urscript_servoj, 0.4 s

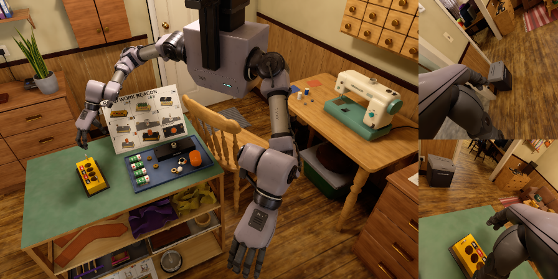R joints -16 70 126 44 -58 38, 441 -428 261, -2 1 -100, 100 3 -2, 96, tips 15 -11 123, 26 104 125, 5 105 125, -11 40 66, -27 38 60. L joints 41 28 99 29 -102 4, 592 424 394, 0 0 -100, -100 0 0, 96, tips 15 12 123, 26 -105 124, 5 -106 125, -16 -106 122, -40 -102 103. Torso joints 659. Base. Camera 917 576 1050, -61 -46 -65, -56 82 -5
servoj([-0.2834, 1.2201, 2.1951, 0.7673, -1.0112, 0.6682]) # right
rq_move(0) # right
set_thumb([0.015, -0.011, 0.123]) # right
set_index([0.026, 0.104, 0.125]) # right
set_middle([0.005, 0.105, 0.125]) # right
set_ring([-0.011, 0.040, 0.066]) # right
set_little([-0.027, 0.038, 0.060]) # right
servoj([0.7092, 0.4951, 1.7317, 0.5054, -1.7753, 0.0779]) # left
rq_move(0) # left
set_thumb([0.015, 0.012, 0.123]) # left
set_index([0.026, -0.105, 0.124]) # left
set_middle([0.005, -0.106, 0.125]) # left
set_ring([-0.016, -0.106, 0.122]) # left
set_little([-0.040, -0.102, 0.103]) # left
set_torso([0.659])
set_base([0.000, 0.000, 0.0000])

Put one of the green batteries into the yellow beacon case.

servoj([-0.2493, 1.1201, 2.0939, 0.9268, -1.0033, 0.3969]) # right
rq_move(41) # right
set_thumb([0.015, -0.003, 0.124]) # right
set_index([0.025, 0.098, 0.126]) # right
set_middle([0.005, 0.099, 0.125]) # right
set_ring([-0.011, 0.040, 0.067]) # right
set_little([-0.027, 0.039, 0.060]) # right
set_base([0.000, 0.000, -0.0001])
